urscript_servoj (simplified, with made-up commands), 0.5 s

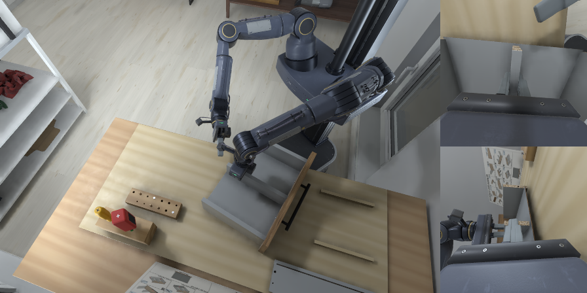R joints 19 83 39 71 77 26 102, 680 68 89, 53 84 -10, 8 -17 -98, 0. L joints 2 66 11 45 -30 72 -54, 664 186 81, 1 -2 -100, -92 -40 0, 15. Torso joints 560. Base. Camera 947 489 988, -27 -43 -86, -83 56 -2
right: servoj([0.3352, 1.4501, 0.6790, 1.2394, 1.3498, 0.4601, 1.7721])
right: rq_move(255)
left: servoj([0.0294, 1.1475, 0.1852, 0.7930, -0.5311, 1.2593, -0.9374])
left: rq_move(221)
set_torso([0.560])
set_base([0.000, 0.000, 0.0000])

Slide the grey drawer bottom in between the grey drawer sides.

right: rq_move(254)
left: servoj([0.0136, 1.1657, 0.1707, 0.7753, -0.5433, 1.2738, -0.9272])
left: rq_move(163)
set_base([0.000, 0.000, -0.0003])
